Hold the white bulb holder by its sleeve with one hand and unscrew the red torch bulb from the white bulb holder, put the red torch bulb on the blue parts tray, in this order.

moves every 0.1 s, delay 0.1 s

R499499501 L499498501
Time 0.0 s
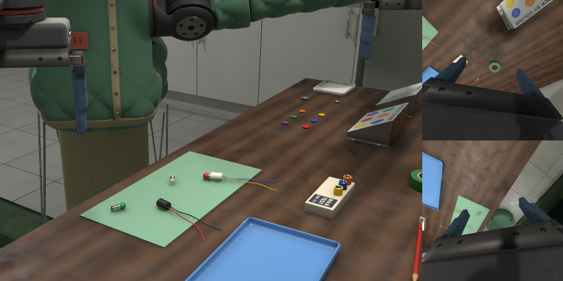C521 R445557395500600500401500483110e329518445 L581550474500600500599500517110e616522593

R499499502500502500500 L497499501
R500500503500504499495 L494500500500499500496
R502501505501509498500 L490500499500497500500
R503501506501514498494 L488501498500495500495
R504502507502521498500 L485502497500494500500
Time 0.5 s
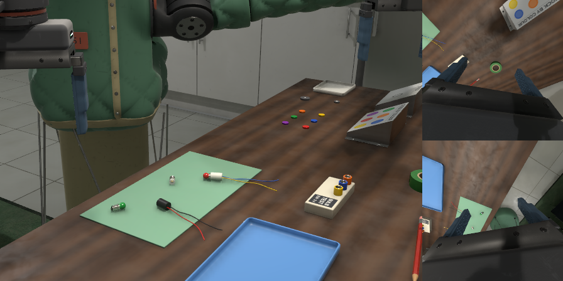C521 R446558397502600501400502496099e329518445 L577551474500600500598500521101e616521592

R505502508503526497493 L483504496500492500494
R506503509504533496500 L480504495500490500500
R506503510505539496492e502503499 L477505495500488500493
R508504512507544496500e502502499 L473505494499486500500
R509504513509548496490e501503499 L472506494499486500492e497492480
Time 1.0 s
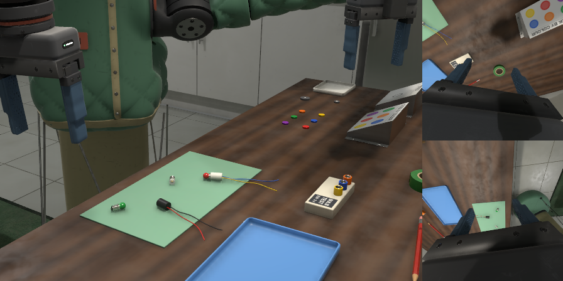C521 R450560401510599506418505557084e327519446 L567554471500600500591500540088e615516587

R509505513511550497500e501505499 L470507493500486500500e497492477
R510506514513552497491e501505499 L467509492500485500492e495488474
R511507515514552498500e501504499 L464508491500485500500e493484473
R511506516515550499491e501503499 L464508492500485500492e492484473
R512506518516551500500e502502499 L464509491500485500500e492484472
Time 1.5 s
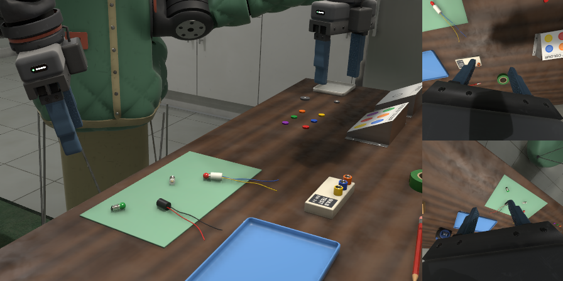C521 R456564409523596514498486599056e325519446 L549560466501600501577499564064e612510576

R513507518517549501491e502501499 L466508492499485500493e491484472
R513508518519549501500e503501499 L465509492499485501500e490484471
R513507518521549502492e503501499 L465509491500485501493
R512506517522548503500e503501499 L465509491500485500500
R512506516523547504493e504499499 L465509492500486500495
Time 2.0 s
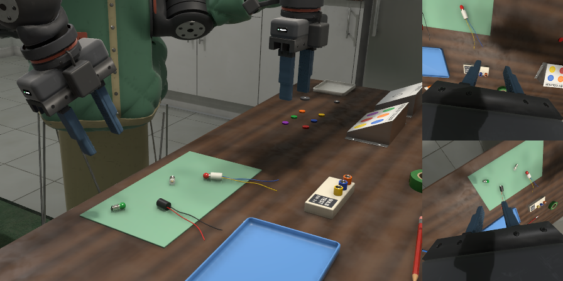C521 R464569417536591521574459553039e324517447 L531565461500600500556499583050e607501562

R512506517524547504500e502497500 L465509492500485500500
R511505516525546505495e503496500 L466509492500485500496
R510504514527546506500e504496500 L469511492499485500500
R509503513528544506497e504495500 L473513494499485501497
R508503512529543507500 L478515495500486501500
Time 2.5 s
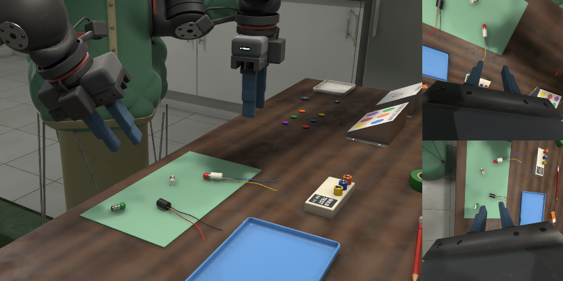C521 R470573425548583527584465459024e324512448 L515572457500600500531499595038e599495548

R508503511530543508500 L481515496500487500500e491503475
R507503511530540508500 L484516497499488500500e493509477
R507502510529536508500 L486516497499489500500
R506501509526531507500 L488515498500491500500
R504501508522526506500 L489514499500493500500
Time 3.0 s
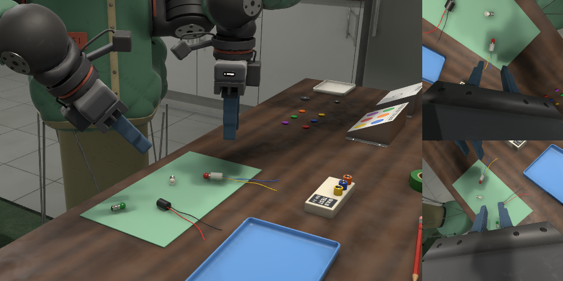C521 R475575430558575532536513407024e325506450 L507581455500600501510499599038e596496539

R503501507519521505500 L491511499500496500500
R503501506516517505500 L493509499500497500500
R503500505511512504500 L494507499
R502500504506507502500 L495505500
R501499504503503500500 L496503500
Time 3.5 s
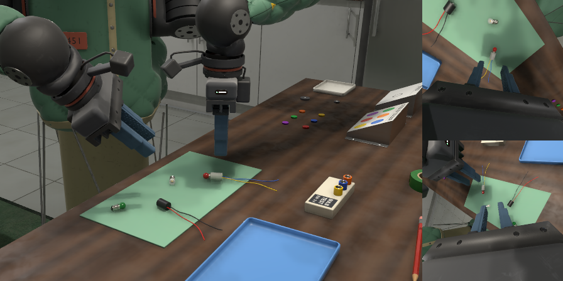C521 R477576433562571534507538408024e326503450 L503587454500600501505499600038e594497534

R499499502
R498499501500500500500
hold
hold
hold
L499498501
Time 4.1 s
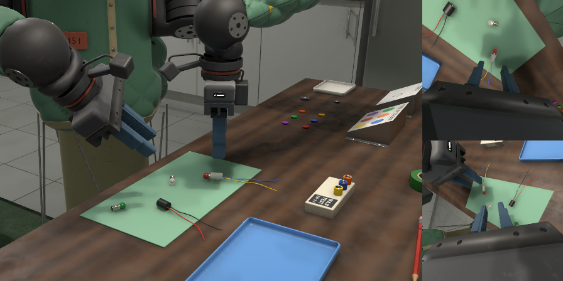C521 R477576433562571534507539408024e326503450 L503587454500600500505500600038e594497534

R498498501 L498497502
R498497501
hold
L499498501
hold
L499499501500500500490
L499505500500502500500
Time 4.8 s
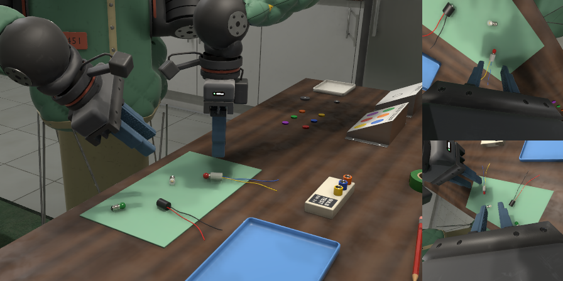C521 R477576433562571534507539408024e325503450 L503587454500600501505499600038e594497534

L499512500499504500500e498505492
R499499501 L499518500499505500500
L499519500499505500500
L499518500500503500500e502520489
L499515500e505527490
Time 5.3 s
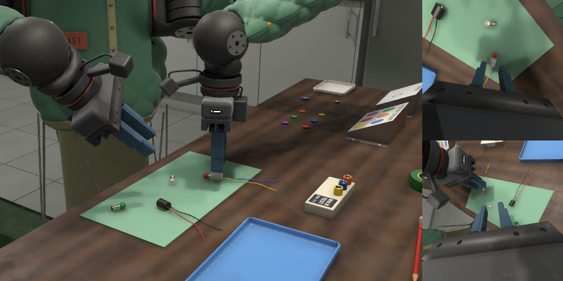C521 R477576433562571534507539408024e325503450 L503596454500600500513500599028e594502532

L499511501
L499507501500500500472
L499503501
hold
hold
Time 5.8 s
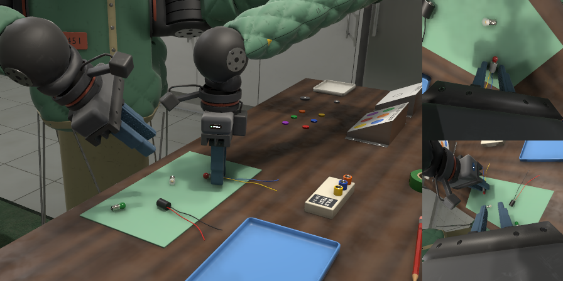C521 R477576433562571534507539408024e325503450 L503600454500600500513500599013e596507530

hold
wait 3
R501498502 L499496501
R504499504501501500500 L500493500499499500500
R508499506 L500490500498497503500
R510500507502502501500 L501489500497495506500
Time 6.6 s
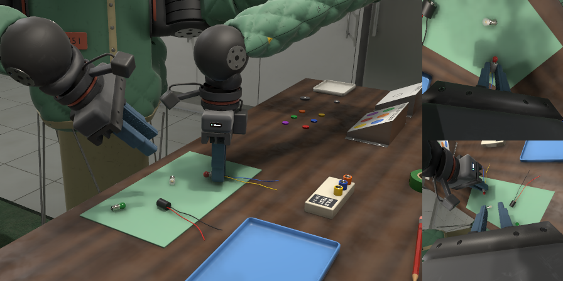C521 R478576434562570534506539408024e326503450 L503599453500600500512500599013e596506531

R513499508502502501500 L503488499495490512500
R515499509502502501500 L504487497493485517500
R519500511502502501500 L505486497492482521500
R522501513502503501500 L506486497492482523500e522526541
R524501514502503501500 L506487497494483524500e518525538
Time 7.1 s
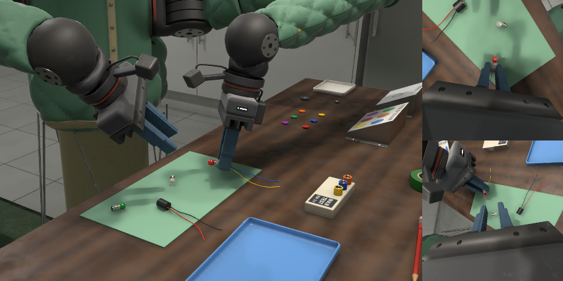C521 R487577438562570535502543410024e336500449 L505593452473595485486511598013e608517551

R525500515502502501500 L505488497496483525500
R525500514502502501500 L504489497497484525500
R522500513502502501500e529495498 L503490497498486523500
R517500511e526492500 L502491498499489518500
R511499507500501500500e521494500 L501493500499494512500
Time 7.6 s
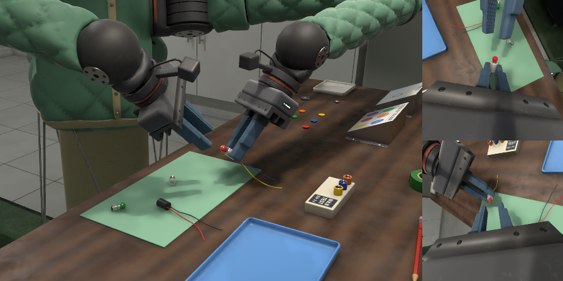C521 R500578445562571535497546412024e349495448 L508587450442575468455503589013e615529569

R504499503500501500500e512500499 L500496501499497505500
R501498502
L498498500500500500500
hold
hold
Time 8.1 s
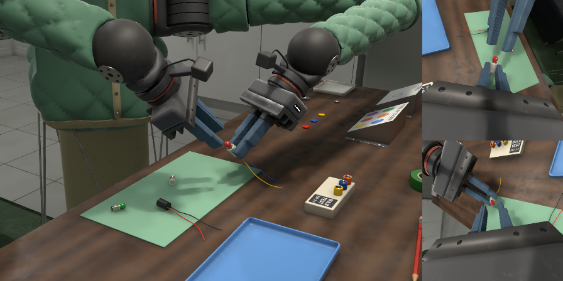C521 R503578446562571535496547412024e352494449 L509586450438571465451500587013e615531571

hold
L499499501
hold
R499499501
R501500501501501500500 L499498501
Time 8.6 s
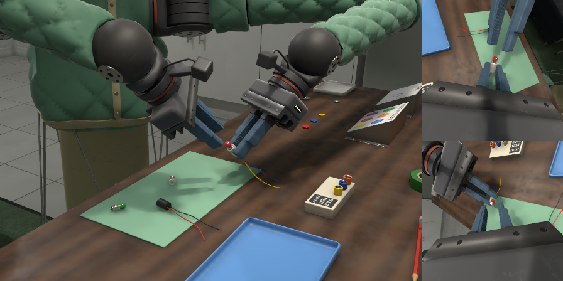C521 R503578446562571535496547412024e352494449 L509586450438571465451500587013e615531571

R502501502502502501496
R503503503503504502500e513501499
R504503503503504502500
R504504504503503502500e514501499
R505505504502502501500
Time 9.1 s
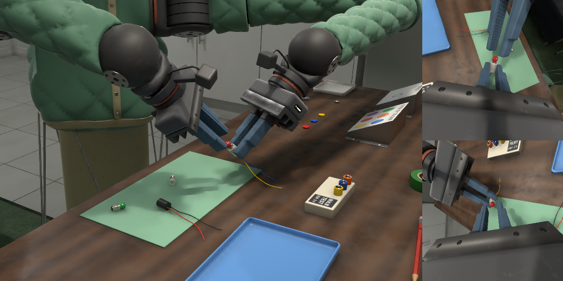C521 R505580448562571535490551415020e356492449 L509586450438571465451500587013e615531571

R504504504
R503503503500500500493
R501501502
hold
R499499501500500500495
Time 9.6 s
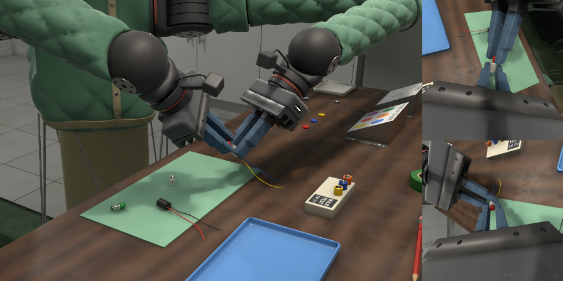C521 R507582448562571535489552415013e358492449 L509586450438571465451500587013e615531571

hold
R499498501500500500497
R499498501497498498500
R499499501485483491497
R499499501471467484500
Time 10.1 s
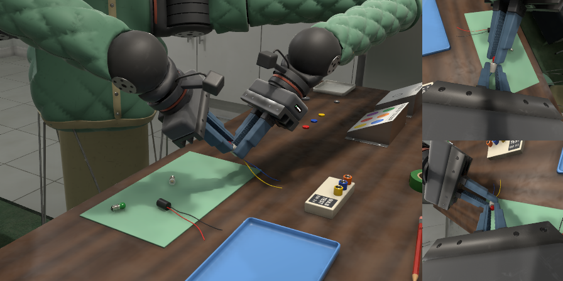C521 R507582449562571534494548413010e358492449 L509586450438571465451500587013e615531571

R498499500465459480500
R499498500463457479500
R499499501463457478500
R499498501464458479500
R499499501464457479500
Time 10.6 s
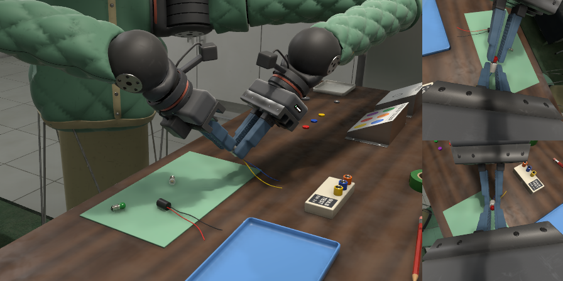C521 R507582448561571535570471435010e350514442 L509586450438571466451500587013e615531571

R499498501464458479500
R499499501464458479500
R499498501464458479500
R499499501464457478500
R499499501464457478500
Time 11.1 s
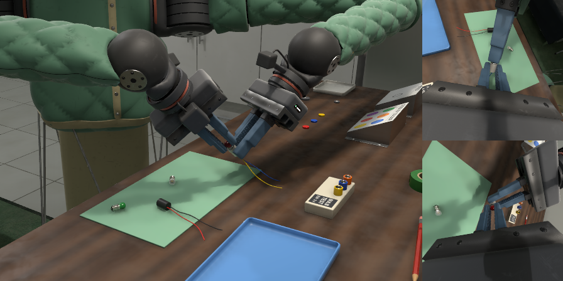C521 R507582448561571535565430530010e347534439 L509586450438571465451500587013e615531571

R499499501463457478500
R499498501463458479500e504531499 Le499501495
R499498501465459480500
R499498501465459480500
R498499501466460480500
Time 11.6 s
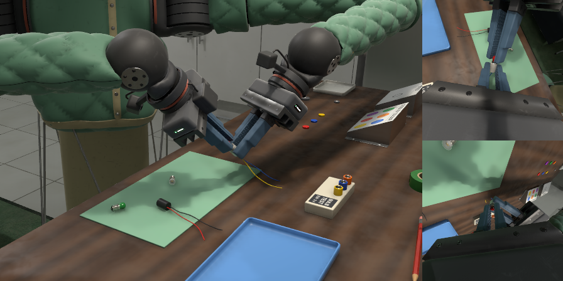C521 R507582448561571534497459591010e347547439 L509586450438571465451500587013e615531571

R498499501466460480500e505526501
R499499500465459480500
R499498500466460480500
R498498501465460480500
R498498501466461480500
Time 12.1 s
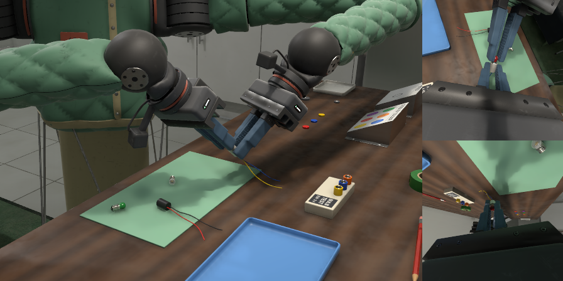C521 R506582448562571534427536558010e348562440 L509586450438571465451500587013e615531571

R498497500465460480500e507518502
R498498500465459480500
R498497500465460481500
R498498500465459481500
R498497500472467484500
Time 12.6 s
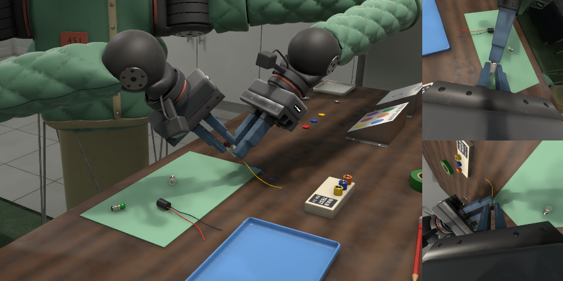C521 R506582448562571534438571465010e350571441 L509586450438571465451500587013e615531571

R498497500485483491500
hold
hold
hold
R499498501500500500500
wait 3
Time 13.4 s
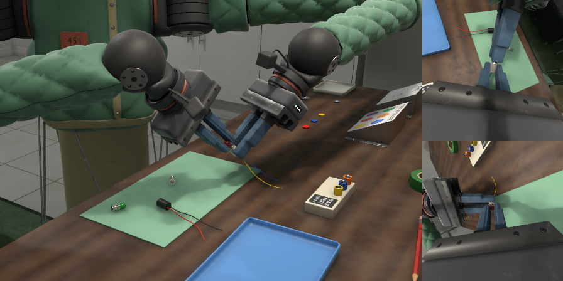C521 R506582448562570534451569447010e350573442 L509586450438571465451500587013e615531571

R499498501
hold
hold
hold
R499498501500500500508
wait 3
R498499501502502501500
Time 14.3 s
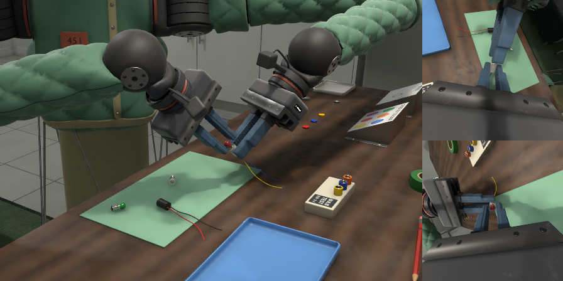C521 R506582448562571534451569447018e350573441 L509586450438571465451500587013e615531571

R498498500513515507500
R498498500525529514500
R499498500531536518500
R499498501533538519500
R499498501535540520500
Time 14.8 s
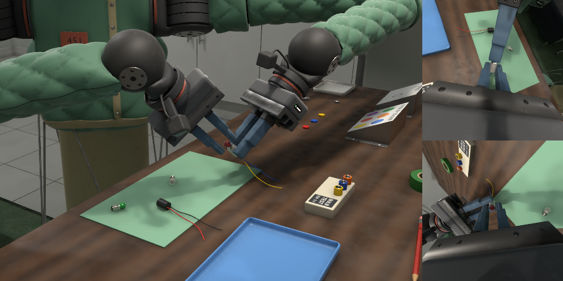C521 R506582448562571534425566499018e349568441 L509586450438571465451500587013e615531571

R499498501535540520500e499486498
R499499501534540519500
R499498501534540519500
R499499501534539519500e500484498
R499498500534540520500
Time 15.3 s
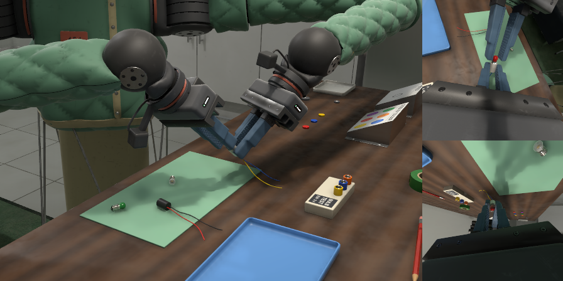C521 R506582448562571534443511581018e347558440 L509586450438571465451500587013e615531571

R499499501534539520500
R499499501535541520500
R499499501535542520500
R499498501536542520500e503477499
R499498501536541520500
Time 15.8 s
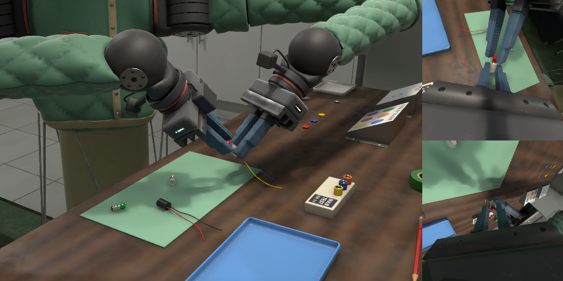C521 R506582448561571534519445581018e347546439 L509586450438571465451500587013e615531571

R499498501536541521500
R499499501536542521500
R499498501536542521500
R498498501536542521500e506471502
R499498501536541520500
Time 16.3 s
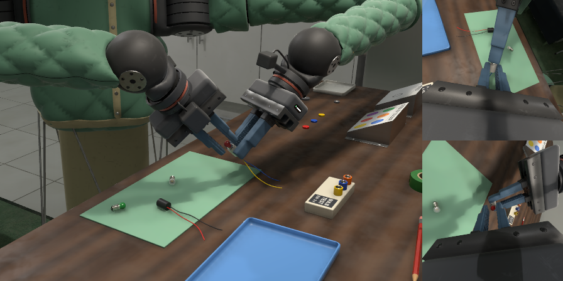C521 R506582448561571535577436496018e347530440 L509586450438571465451500587013e615531571

R499498501535541520500
R499498501535541521500
R499498501536541521500
R499498501535541520500
R499498500530536517493
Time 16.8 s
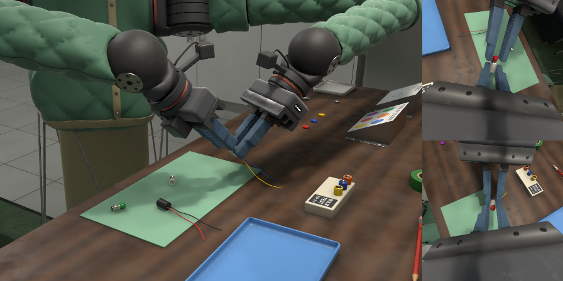C521 R506582448561571535559488420018e350515442 L509586450438571465451500587013e615531571

R499498500517520510500
hold
hold
R499498501499499500496
hold
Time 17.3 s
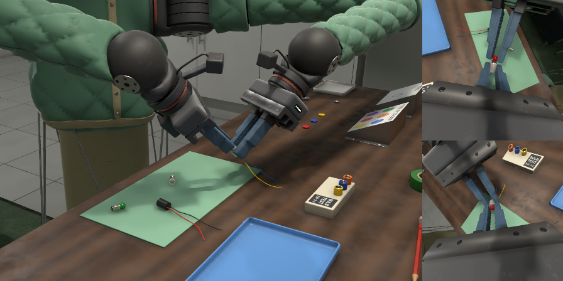C521 R506582448562571535529521407011e352506444 L509586450438571465451500587013e615531571

hold
R499498501500500499500
R499498501495494496497
R499498501481478489500
R499499501468464482500
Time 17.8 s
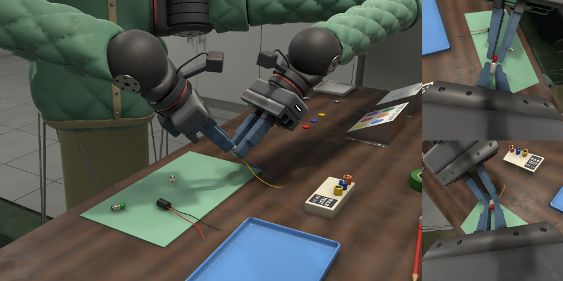C521 R506582448562571535533517407010e352507444 L509586450438571465451500587013e615531571

R499499501464458479500
R498499500464458479500
R499498501464457479500
R499498501463457479500
R499498501463457478500e500538496
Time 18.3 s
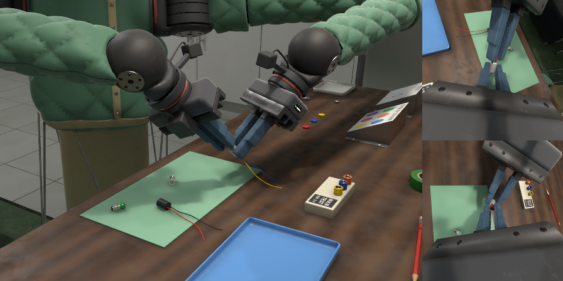C521 R506582448561571535579445474010e347530440 L509586450438571465451500587013e615531571

R499499501464458479500
R498499501464458479500
R498498501464458479500
R498499501464457479500
R499499501464457479500
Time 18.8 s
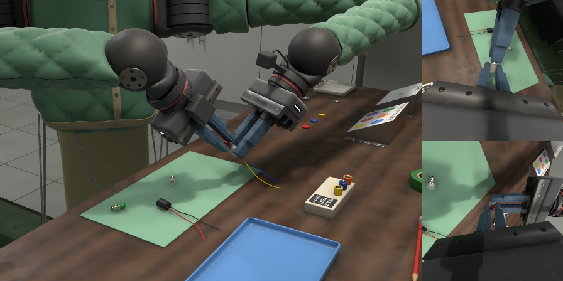C521 R506582448561571534536437569010e347546439 L509586450438571466451500587013e615531571

R499499501465459479500e506528500
R499499501465459479500 L499498501e499498495
R498498501465460480500
R498498501465460480500
R499499501466460481500
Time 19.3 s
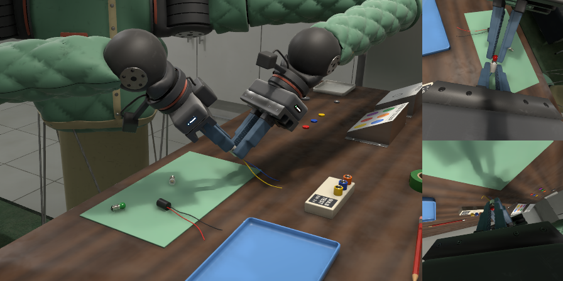C521 R506581448562571534462489592010e347555439 L509586450438571465451500587013e615530571

R499499500465459481500
R499498500466460480500
R498498500466460480500
R498498500465460480500
R498498501465460480500e508514502
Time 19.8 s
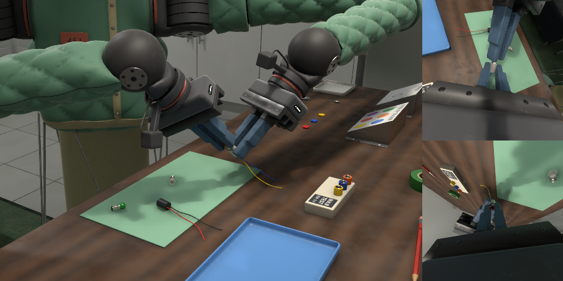C521 R506582448562571534422559520010e349569441 L509586450438571465451500587013e615530571

R499498500465459480500
R499497500465460480500
R498498500465460480500
R498497500465460480500
R498497500475471486500
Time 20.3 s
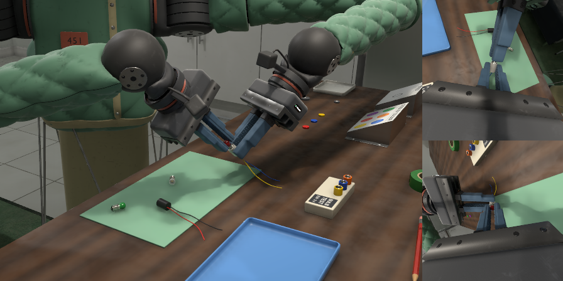C521 R506581448562571535467563430010e351576442 L509586450438571465451500587013e615530571

R498497500487486493500
hold
hold
R499498501500500500500
hold
hold
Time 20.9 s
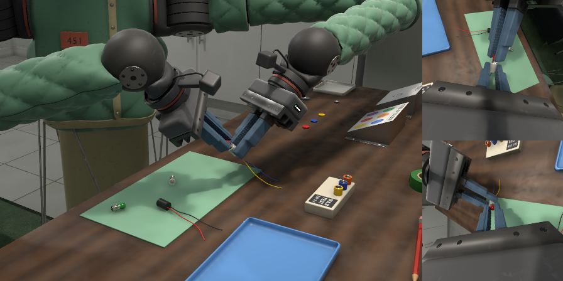C521 R506582448562571535488552415010e351577442 L509586450438571465451500587013e615530571

hold
R499498501
hold
hold
hold
R499498501500500500508
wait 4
R499498500509511505500
